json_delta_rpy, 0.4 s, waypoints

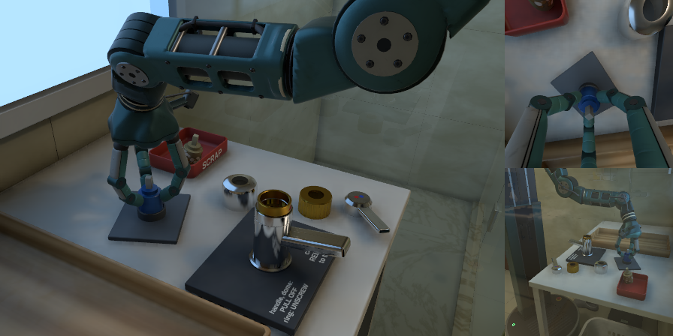R 528 195 51, 0 0 -100, -96 30 0, 28, tips 0 -21 151, 19 11 152, -20 12 151. Base. Camera -2 442 434, 66 -55 -51, -63 -78 4

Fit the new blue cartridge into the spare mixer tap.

{"arm": {"position": {"x": -6.7, "y": -2.4, "z": 40.4}, "rotation": {"roll": 0.0, "pitch": 0.0, "yaw": -4.3}, "grip": 0.09, "thumb": {"thumb_x": 0.0, "thumb_y": 29.7, "thumb_z": -17.8}, "index": {"index_x": -37.0, "index_y": -21.0, "index_z": -28.9}, "middle": {"middle_x": 35.9, "middle_y": -20.9, "middle_z": -26.9}}, "base": {"forward": -0.1, "left": 0.0, "turn_left": 0.0}}
